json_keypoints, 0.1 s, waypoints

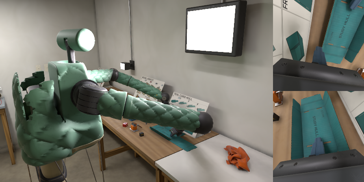R 792 35 17, -1 68 -73, 100 2 0, 0. L 871 201 66, 1 -11 -99, -100 -2 0, 0. Base. Camera -207 -1162 832, 48 83 -27, 86 -51 -4
{"right": {"points": [792.9, -46.6, 105.3, 782.1, 34.7, 17.1, 802.1, 35.0, 17.2]}, "left": {"points": [869.8, 215.0, 185.2, 860.5, 201.2, 65.9, 880.5, 201.5, 66.0]}, "base": [0.0, 0.0, 0.000]}

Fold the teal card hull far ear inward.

{"right": {"points": [792.2, -46.5, 98.9, 781.2, 34.2, 10.3, 801.2, 34.5, 10.3]}, "left": {"points": [874.5, 233.1, 152.9, 865.1, 224.2, 33.1, 885.5, 224.5, 33.3]}}
